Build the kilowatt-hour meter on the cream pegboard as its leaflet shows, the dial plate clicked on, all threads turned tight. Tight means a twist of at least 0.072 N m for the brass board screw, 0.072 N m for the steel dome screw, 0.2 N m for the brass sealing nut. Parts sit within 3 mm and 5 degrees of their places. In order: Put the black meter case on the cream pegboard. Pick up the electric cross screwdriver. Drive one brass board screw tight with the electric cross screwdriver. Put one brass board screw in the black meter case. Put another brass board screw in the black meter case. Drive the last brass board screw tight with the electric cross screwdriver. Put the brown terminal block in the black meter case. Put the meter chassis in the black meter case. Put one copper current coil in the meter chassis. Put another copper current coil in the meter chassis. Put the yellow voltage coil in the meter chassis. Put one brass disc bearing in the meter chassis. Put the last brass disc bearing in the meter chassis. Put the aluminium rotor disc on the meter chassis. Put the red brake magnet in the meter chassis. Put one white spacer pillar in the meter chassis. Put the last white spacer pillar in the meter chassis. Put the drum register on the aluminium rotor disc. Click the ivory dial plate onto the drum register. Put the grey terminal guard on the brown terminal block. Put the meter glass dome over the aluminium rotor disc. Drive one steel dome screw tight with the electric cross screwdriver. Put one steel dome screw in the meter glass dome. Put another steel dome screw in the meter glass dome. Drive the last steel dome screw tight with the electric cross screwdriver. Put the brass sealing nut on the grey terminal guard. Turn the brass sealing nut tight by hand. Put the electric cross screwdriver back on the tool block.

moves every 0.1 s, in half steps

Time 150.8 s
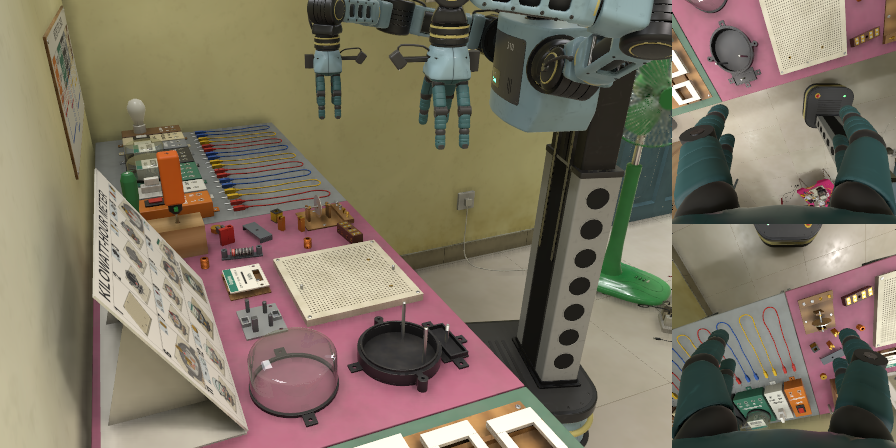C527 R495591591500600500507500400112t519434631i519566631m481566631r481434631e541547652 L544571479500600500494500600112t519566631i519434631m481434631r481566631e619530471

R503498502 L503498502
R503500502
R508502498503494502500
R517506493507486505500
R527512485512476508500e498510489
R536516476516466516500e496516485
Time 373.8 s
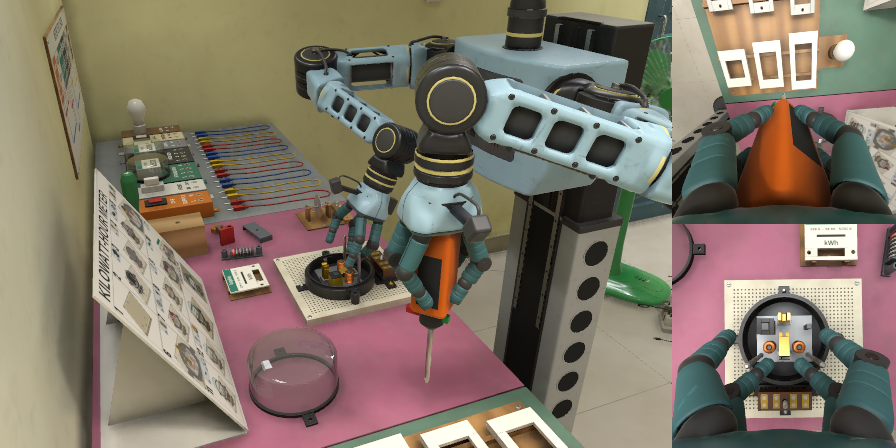C527 R505633489459590485465500594088t518441631i519546631m481519631r481481631e490565561 L527590388500600500403500474019t519517630i519482630m481483630r481517630e601558387

Rt500496500 Li502543468m502542469r502457468
Rt500496499i500503500 Li502543468m502542469r502457468
Rt500495499i500502500 Li502543468m502542469r502457468
R502498504t500495499 Li502543468m502542469r502457468
Ri500502500 Li502543468m502542469r502457468
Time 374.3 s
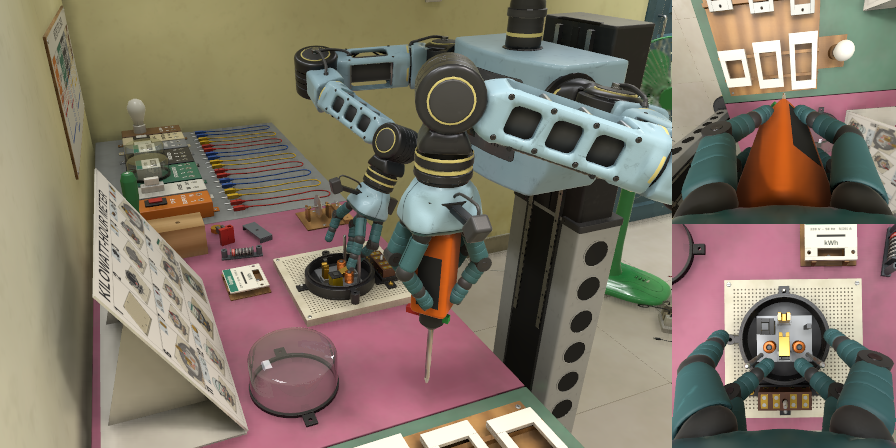C527 R505633489459590485465500594100t518434630i519550631m481519631r481481631e490565561 L527590388500600500403500474019t519517630i519482630m481483630r481517630e601558387

Rt500496499 Li502543468m503542469r502457468
Rt500496499 Li502543468m503542469r502457468
Rt500496499i500501500 Li502543468m503542469r502457468
Rt500497499i500501500 Li502543468m503542469r502457468
Li502543468m503542469r502457468
Li502543468m503542469r502457468
R501502503 Li502543468m503542469r503457468
R501508503 Li502543468m503542469r503457468
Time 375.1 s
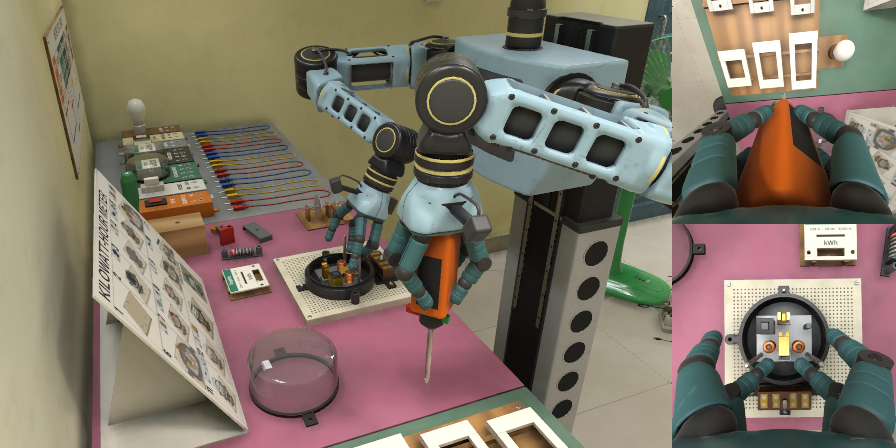C527 R505633489459590485465500594107t518428629i519551631m481519631r481481631e490565561 L527590388500600500403500474019t519517630i519482630m481483630r481517630e601558387

R501512503 Li502543468m503542469r503457468
R501514503 Li502543468m503542469r503457468
R501514503 Li502543468m503542469r503457468
R501514503 Li503543468m503542469r503457468
R501516503 Li503543468m503542469r503457468
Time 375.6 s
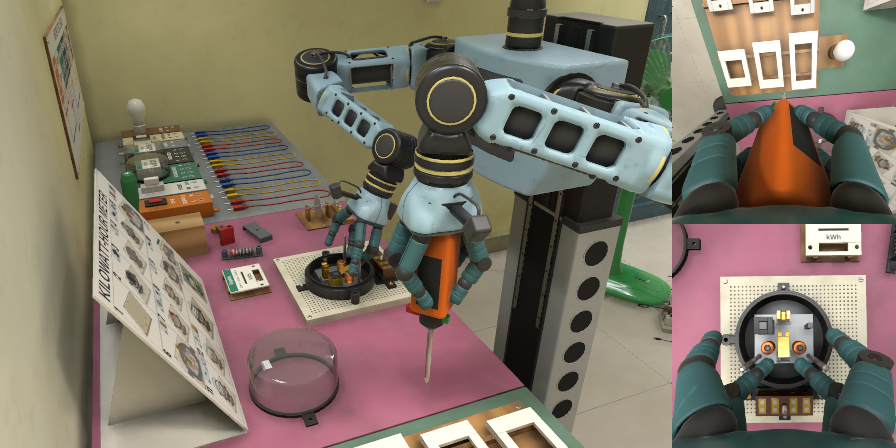C527 R505636489459590485465500594107t518428629i519551631m481519631r481481631e490566561 L527590388500600500403500474019t519517630i519482630m481483630r481517630e601558387

R501516503 Li503543468m503542469r503457468
R501516503 Li503543468m503542469r503457468
R501514503 Li503543468m503542469r503457468
R501514503 Li503543468m503542469r503457468
R501514503 Lt498473486i503543468m503542469r503457468
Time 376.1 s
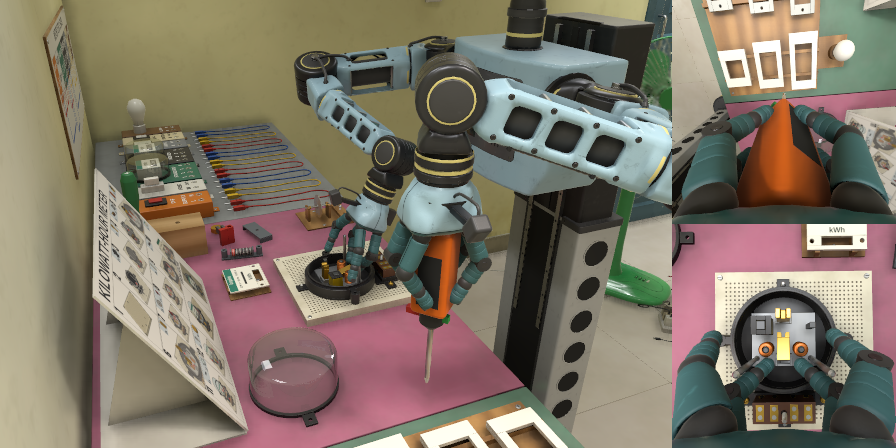C527 R504640489459590485465500594107t518428629i519551631m481519631r481481631e491568561 L527590388500600500403500474019t519517630i519482630m481483630r481517630e601558387

R501514503 Li503543468m503542469r503457468
R499510502 Li503543468m503542469r503457468
R499506502 Li503543467m503542469r503457468
R499504502 Li503543467m503542469r503457468
Li503543467m503542469r503457468
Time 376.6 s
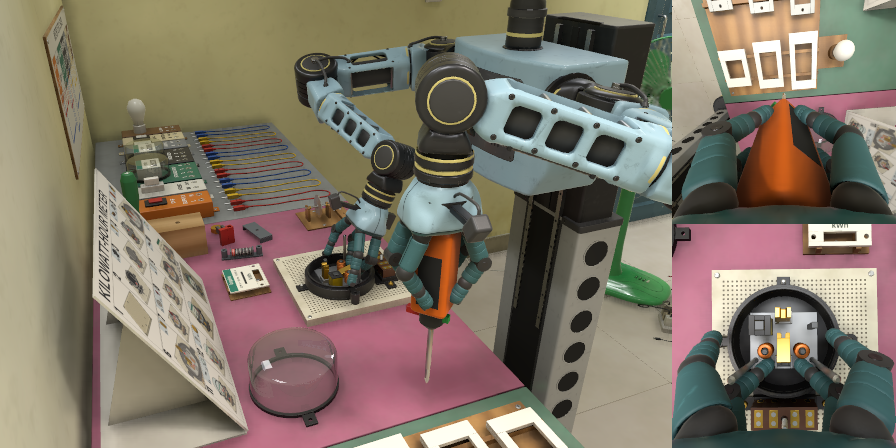C527 R504641489459590485465500594107t518428629i519551631m481519631r481481631e491569560 L528590388500600500403500474019t519517630i519482630m481483630r481517630e601558387

Li503543468m503542469r503457468
Li503543468m503542469r503457468
Li503543467m503542469r503457468
Li503543467m503542469r503457468
Li503543467m503542469r503457468
Li503543468m503542469r503457468
Rm500498500r500502500 Li503543468m503542469r503457468
Li503543467m503542469r503457468
Li503543467m503542469r503457468
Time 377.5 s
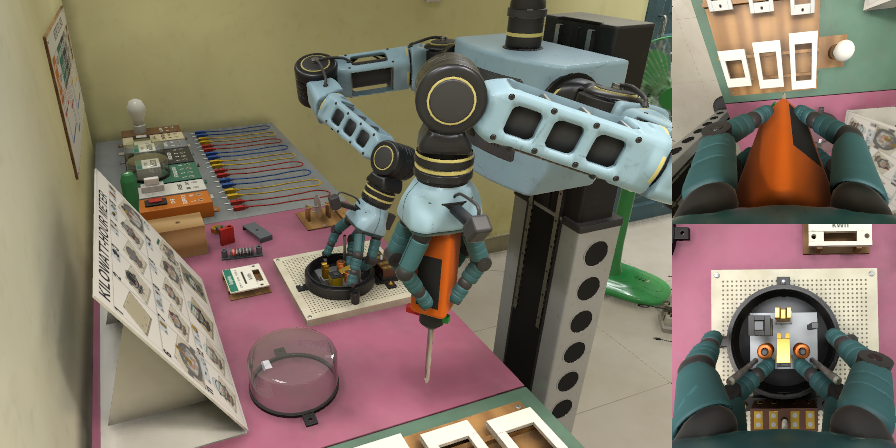C527 R504642489459590485465500594107t518428629i519551631m481519631r481482631e491569560 L527590388500600500403500474019t519517630i519482630m481483630r481517630e600558387

Li503543467m503542469r503457468
R501498503m500499500 Li503543468m503542469r503457468
Li503543468m503542469r503457468
Li503543467m503542469r503457468
Rm500499500 Li503543467m503542469r503457468
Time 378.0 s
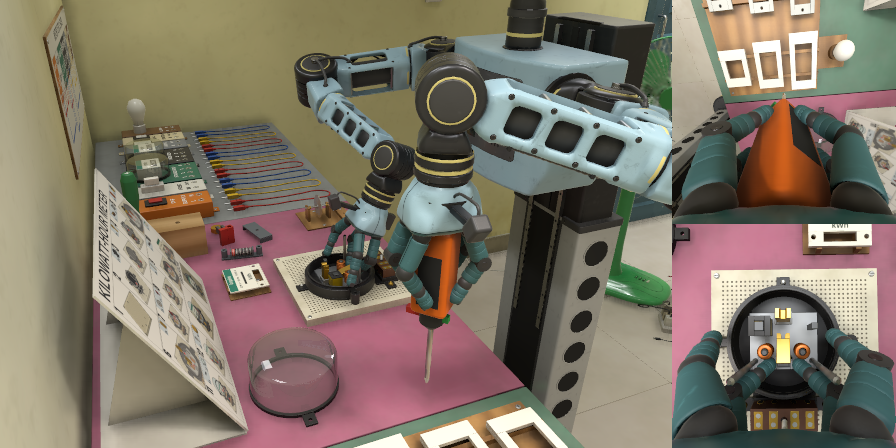C527 R504642489459590485465500594107t518428629i519551631m481517631r481483631e491569560 L527590388500600500403500474019t519517630i519482630m481483630r481517630e601558387

Li503543467m503542469r503457468
Li503543468m503542469r503457468
Li503543468m503542469r503457468
Rm500499500 Li503543468m503542469r503457468
Li503543467m503542469r503457468
Li503543467m503542469r503457468
Li503543468m503542469r503457468
Rm500498500r500502500 Li503543468m503542469r503457468
Li503543468m503542469r503457468
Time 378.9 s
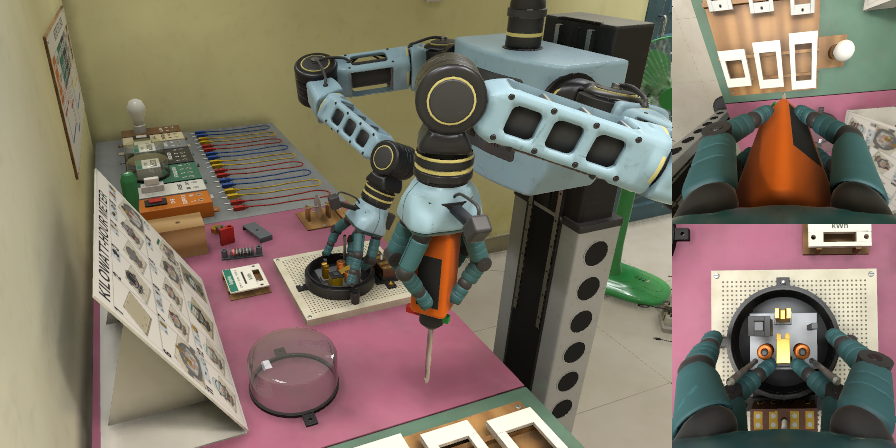C527 R504642489459590485465500594107t518428629i519551631m481515630r481484631e491569560 L527590388500600500403500474019t519517630i519482630m481483630r481517630e601558387

Li503543467m503542469r503457468
Rm500498500 Li503543467m503542469r503457468
Li503543468m503542469r503457468
Li503543468m503542469r503457468
Li503543468m503542469r503457468
Li503543467m503542469r503457468
Rr500502500 Li503543467m503542469r503457468
Li503543468m503542469r503457468
Li503543468m503542469r503457468
Li503543468m503542469r503457468
Li503543467m503542469r503457468
Li503543467m503542469r503457468
Li503543468m503542469r503457468
Li503543468m503542469r503457468
Li503543468m503542469r503457468
R505498503 Li503543468m503542469r503457468
Li503543468m503542469r503457468
R507498505 Li503543467m503542469r503457468
R508498506 Li503543467m503542469r503457468
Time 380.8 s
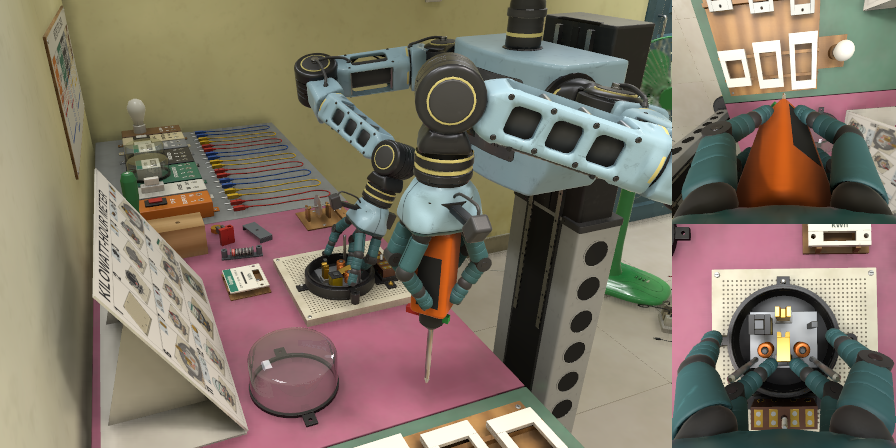C527 R504641489459590485465500594107t518428629i519551631m481514631r481485631e491569560 L527590388500600500403500474019t519517630i519482630m481483630r481517630e601558387

R508498506 Li503543468m503542469r503457468
R508498506 Li503543468m503542469r503457468
R509500504 Li503543468m503542469r503457468
R509500504 Li503543468m503542469r503457468
Li503543468m503542469r503457468
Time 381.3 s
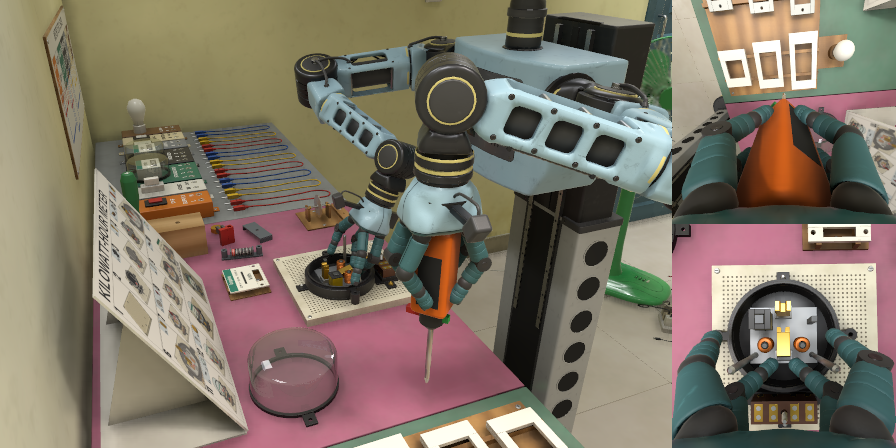C527 R506641489459590485466500594107t518428629i519551631m481513631r481486631e491569560 L527590388500600500403500474019t519517630i519482630m481483630r481517630e601558387

Li503543468m503542469r503457468
Li503543468m503542469r503457468
R501496503i500502500 Li503543468m503542469r503457468
R501484503 Li503543468m503542469r503457468
R502470501501500496500 Li503543468m503542469r503457468
R504458501506500485500i500502500 Li503543468m503542469r503457468
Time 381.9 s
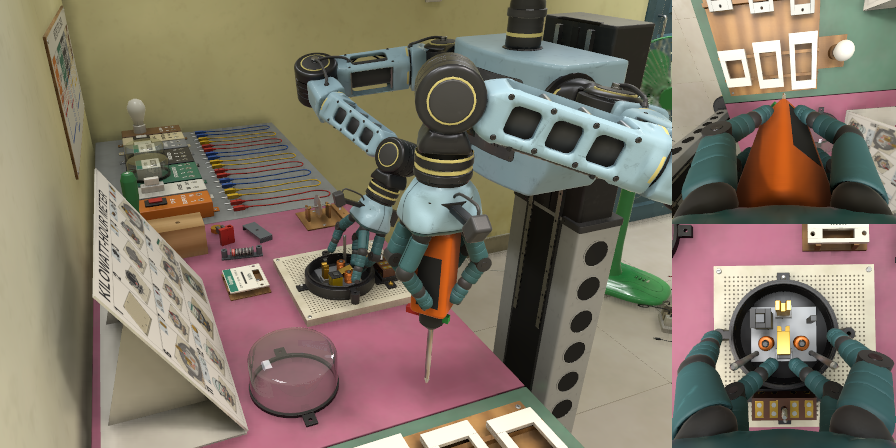C527 R506640489459590485465500594108t518428629i519553631m481513631r481486631e491569560 L527590388500600500403500474019t519517630i519482630m481483630r481517630e601558387

R508454496509498472500 Li503543468m503542469r503457468
R511464488515494461500 Li503543468m503542469r503457468
R512476479516490455500i500502500 Li503543468m503542469r503457468
R514486473519488452500 Li503543468m503542469r503457468
R513492470519486452500 Li503543468m503542469r503457468
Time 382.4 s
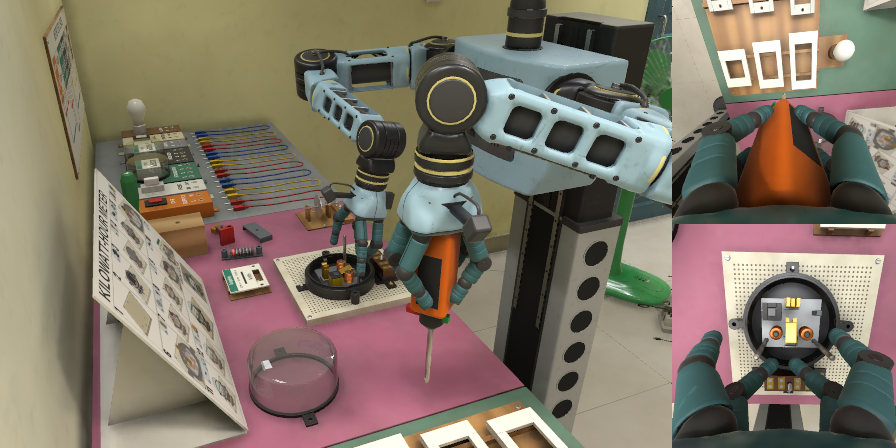C527 R508634487482598493462499592110t518428629i519555631m481513631r481486631e490566561 L527590388500600500403500474019t519517630i519482630m481483630r481517630e601558387

R512498472520484453500i500502500 Li503543468m503542469r503457468
R509502472520484453500 Li503543468m503542469r503457468
R508506474522482454500 Li503543468m503542469r503457468
R507512476521484456500i500502500 Li503543468m503542469r503457468
R505522479519486459500 Li503543468m503542469r503457468
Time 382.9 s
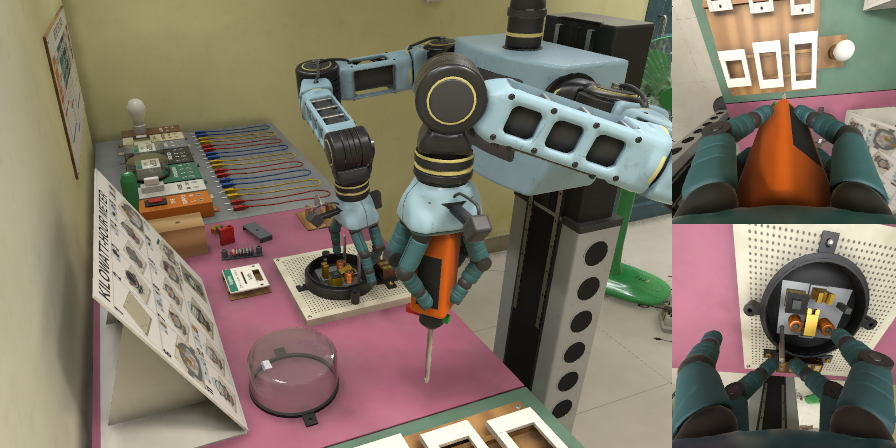C527 R510634482510599507453499588112t518428629i519557631m481513631r481486631e492570552 L527590388500600500403500474019t519517630i519482630m481483630r481517630e601558387

R501528484516490467500i500502500 Li503543468m503542469r503457468
R501522491510494478500i500502500 Li503543468m503542469r503457468
R501512496 Li503543468m503542469r503457468
R502504501i500502500 Li503543468m503542469r503457468
Ri500502500 Li503543468m503542469r503457468
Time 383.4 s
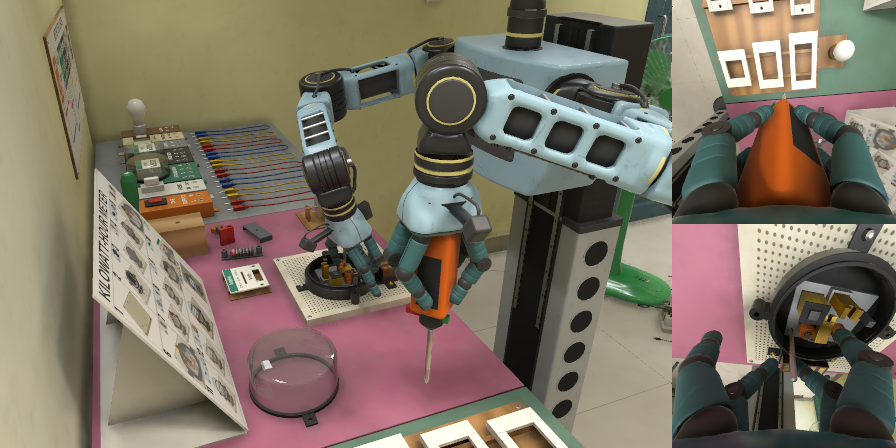C527 R511638479527595517447500585112t518428629i519560631m481513631r481486631e494575546 L527590388500600500403500474019t519517630i519482630m481483630r481517630e601558387

Ri500502500 Li503543468m503542469r503457468
Ri500502500 Li503543468m503542469r503457468
R502500501499498502500i500502500 Li503543468m503542469r503457468
R506500499499494502500i500503500 Li503543468m503542469r503457468
R510502500500488500500i500503499 Li503543468m503542469r503457468
R514502497500484500500i500503499 Li503543468m503542469r503457468
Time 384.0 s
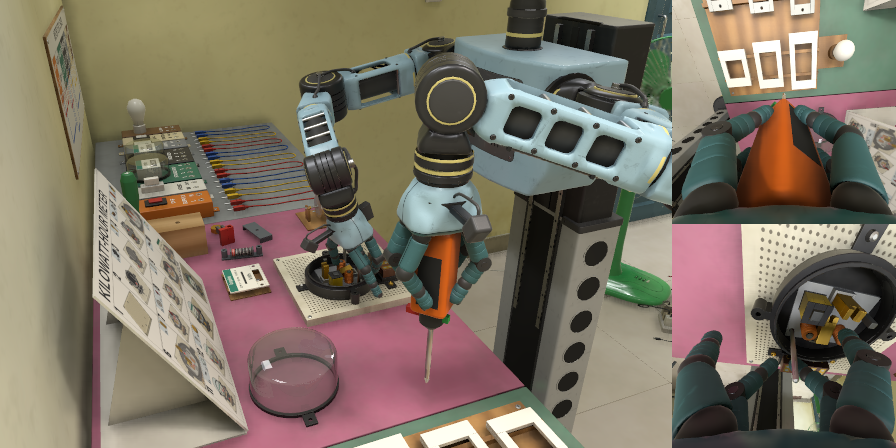C527 R511638479526595517445500584112t518428629i519565631m481513631r481486631e494575545 L527590388500600500403500474019t519517630i519482630m481483630r481517630e601558387

R514502497500484500500i500503499 Li503543468m503542469r503457468
R509502497500488500500 Li503543468m503542469r503457468
R504500501 Li503543468m503542469r503457468
Ri500502499 Li503543468m503542469r503457468
Li503543468m503542469r503457468
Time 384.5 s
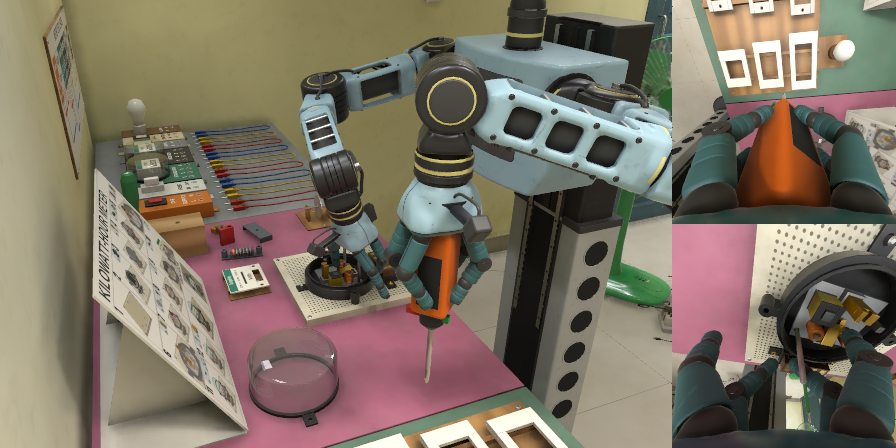C527 R513639478525595519439500579112t518428629i519568630m481513631r481486631e495575543 L527590388500600500403500474019t519517630i519482630m481483630r481517630e601558387

Ri500502500 Li503543468m503542469r503457468
Ri500501500 Li503543468m503542469r503457468
Ri500496501 Li502543468m503542469r503457468
Ri500498500 Li502543468m503542469r503457468
Ri500498500 Li502543468m503542469r503457468
Ri500497501 Li502543468m503542469r503457468
Ri500496501 Li502543468m503542469r503457468
Li502543468m503542469r503457468
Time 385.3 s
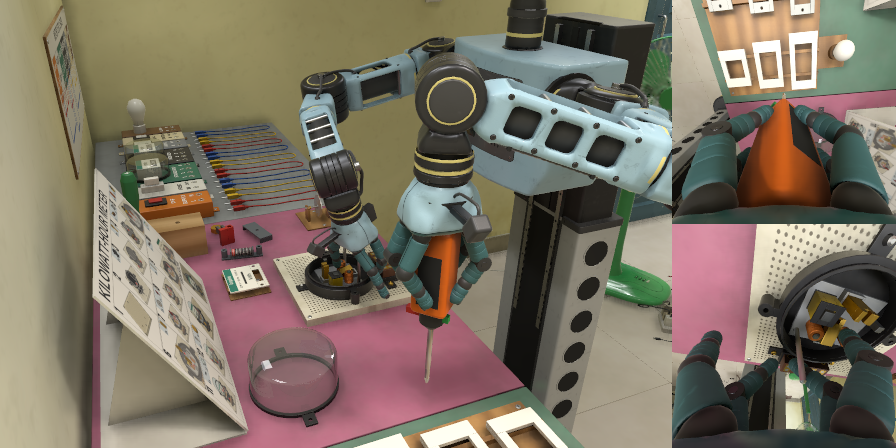C527 R513639478525595519439500579112t518428629i519565630m481513631r481486631e495575543 L527590388500600500403500474019t519517630i519482630m481483630r481517630e601558387

Ri500497500 Li502543468m503542469r503457468
Ri500497500 Li502543468m503542469r503457468
Li502543468m503542469r503457468
Li502543468m503542469r503457468
Li502543468m503542469r503457468
Li502543468m503542469r503457468
Li502543468m503542469r503457468
Li502543468m503542469r503457468
Li502543468m503542469r503457468
Li502543468m503542469r503457468
R503504502 Li502543468m503542469r503457468
R503506502 Li502543468m503542469r503457468
R503508502 Li502543468m503542469r503457468
R503508502 Li502543468m503542469r503457468
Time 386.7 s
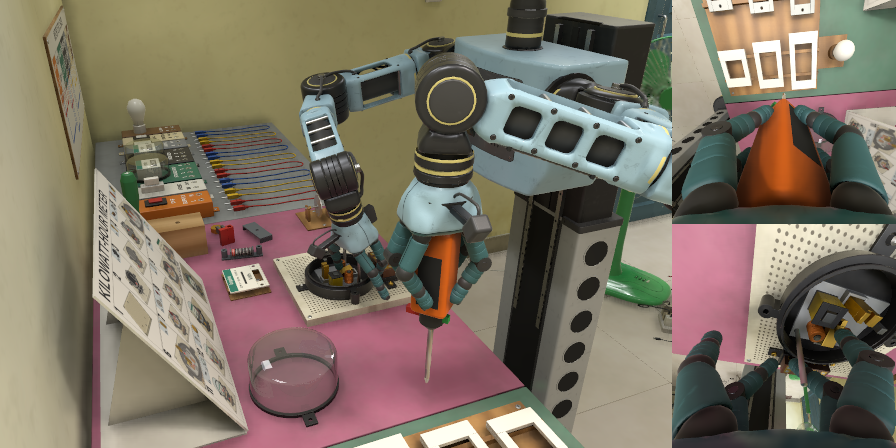C527 R513640478525595519439500579112t518428629i519561631m481513631r481486631e495575543 L527590388500600500403500474019t519517630i519482630m481483630r481517630e601558387

R502506504 Li502543468m503542469r503457468
R502506504 Li502543468m503542469r503457468
R502504504 Li502543468m503542469r503457468
R503504502i500499501 Li502543468m503542469r503457468
R503504502 Li502543468m503542469r503457468
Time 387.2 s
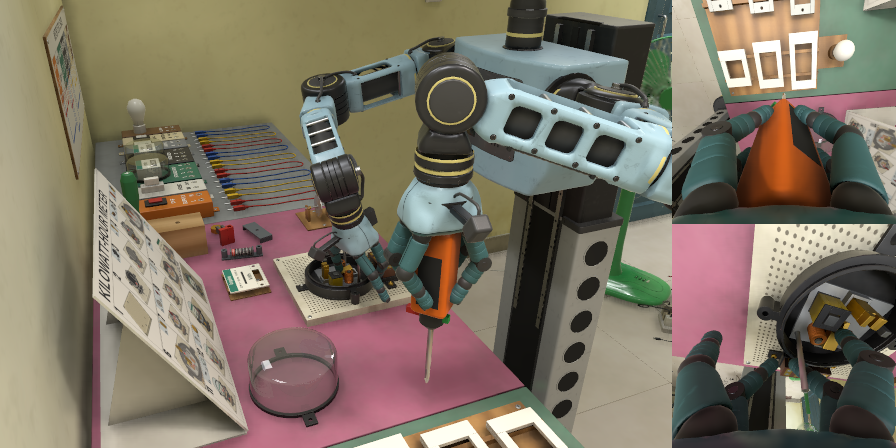C527 R513641478525595519439500579112t518428629i519561631m481513631r481486631e495576543 L527590388500600500403500474019t519517630i519482630m481483630r481517630e601558387

Ri500498502 Li502543468m503542469r503457468
R501498503i500497502 Li502543468m503542469r503457468
Ri500496502 Li502543468m503542469r503457468
Li502543468m503542469r503457468
R502500504 Li502543468m503542469r503457468
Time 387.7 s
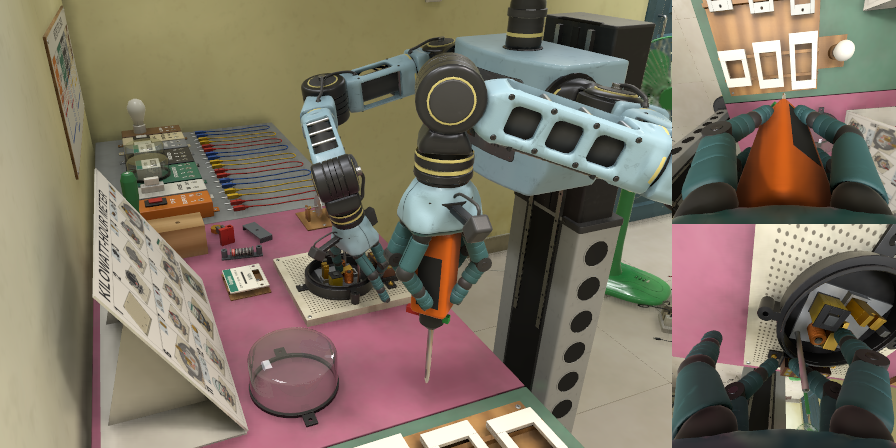C527 R513641478525595520439499579112t518428629i519561632m481513631r481486631e495576543 L527590388500600500403500474019t519517630i519482630m481483630r481517630e600558387

Li502543468m503542469r503457468
Ri500497501 Li502543468m503542469r503457468
Li502543468m503542469r503457468
R505500503 Li502543468m503542469r503457468
R507500505i500496502 Li502543468m503542469r503457468
R508500506 Li502543468m503542469r503457468
R510498507 Li502543468m503542469r503457468
